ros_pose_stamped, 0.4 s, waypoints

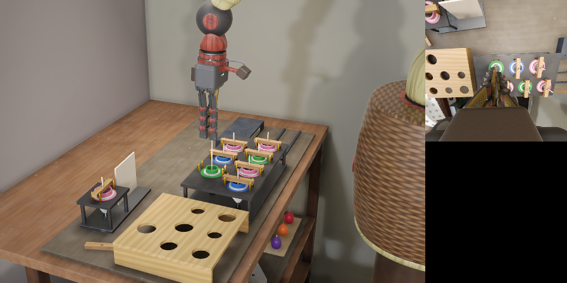R 544 104 192, 4 0 -100, 0 -100 0, 1. Base. Camera 89 1158 687, 36 -84 -41, -92 -39 0
pose: {position: {x: 0.5441, y: 0.1043, z: 0.1916}, orientation: {x: -1.000, y: 0.001, z: -0.021, w: 0.002}}
gripper: {position: 0.0007}
base: {forward: 0.0000, left: 0.0000, turn_left: 0.000}

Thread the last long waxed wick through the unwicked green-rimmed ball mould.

pose: {position: {x: 0.5446, y: 0.1045, z: 0.1524}, orientation: {x: -1.000, y: 0.000, z: -0.021, w: -0.001}}
gripper: {position: 0.0001}
base: {forward: 0.0000, left: -0.0001, turn_left: 0.000}
